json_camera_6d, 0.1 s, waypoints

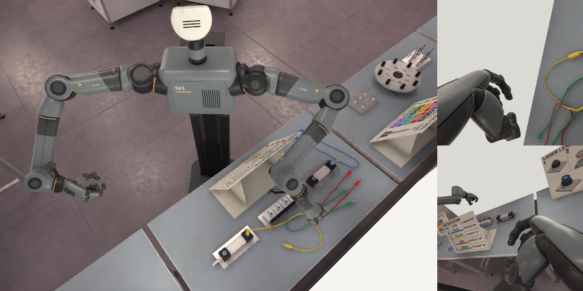R -455 142 1142, 68 -29 67, 58 77 -26, 12, tips 17 27 107, 26 66 109, 6 44 75, -13 40 67. L 373 248 1126, 58 15 80, -34 -85 41, 13, tips 17 -26 107, 26 -66 109, 6 -44 75, -13 -40 66. Base. Camera 1314, -4 -54 -84
{"right": {"position": [-0.455, 0.142, 1.142], "rotation": [0.446, -0.568, -0.691, 0.582, 0.771, -0.259], "gripper": 0.012, "thumb": [0.017, 0.027, 0.107], "index": [0.026, 0.066, 0.109], "middle": [0.006, 0.044, 0.075], "ring": [-0.013, 0.040, 0.067]}, "left": {"position": [0.373, 0.248, 1.126], "rotation": [-0.738, 0.512, 0.439, -0.345, -0.846, 0.407], "gripper": 0.013, "thumb": [0.017, -0.026, 0.107], "index": [0.026, -0.066, 0.109], "middle": [0.006, -0.044, 0.075], "ring": [-0.013, -0.040, 0.066]}, "base": [0.000, 0.000, 0.000]}

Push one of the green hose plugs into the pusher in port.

{"right": {"position": [-0.455, 0.142, 1.142], "rotation": [0.449, -0.565, -0.692, 0.575, 0.776, -0.260], "gripper": 0.012, "thumb": [0.017, 0.027, 0.107], "index": [0.026, 0.066, 0.109], "middle": [0.006, 0.044, 0.075], "ring": [-0.013, 0.040, 0.067]}, "left": {"position": [0.416, 0.240, 1.165], "rotation": [-0.675, 0.631, 0.383, -0.441, -0.761, 0.476], "gripper": 0.011, "thumb": [0.017, -0.027, 0.108], "index": [0.026, -0.064, 0.108], "middle": [0.006, -0.044, 0.074], "ring": [-0.013, -0.040, 0.066]}, "base": [0.000, 0.000, 0.000]}
